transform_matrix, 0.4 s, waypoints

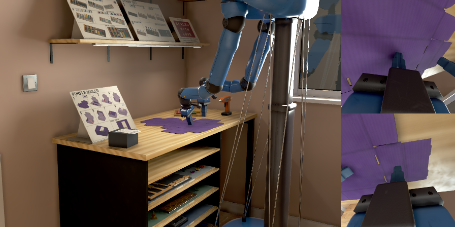R 508 -223 47, -1 0 -100, 6 -100 -1, 0. L 509 -54 15, 4 -43 -90, 5 -90 43, 0. Base. Camera -870 2057 493, 58 -80 -16, -81 -59 1
right matrix: 0.998 0.062 -0.006 0.508 0.062 -0.998 0.005 -0.223 -0.005 -0.005 -1.000 0.047; gripper: 0.000
left matrix: 0.998 0.054 0.039 0.509 0.066 -0.903 -0.425 -0.054 0.012 0.427 -0.904 0.015; gripper: 0.000
base: 0.000 0.000 0.000

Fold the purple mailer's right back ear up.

right matrix: 0.998 0.062 -0.003 0.600 0.062 -0.998 0.000 -0.254 -0.003 0.000 -1.000 0.031; gripper: 0.001
left matrix: 0.998 0.058 0.027 0.506 0.064 -0.906 -0.419 -0.054 0.000 0.420 -0.907 0.003
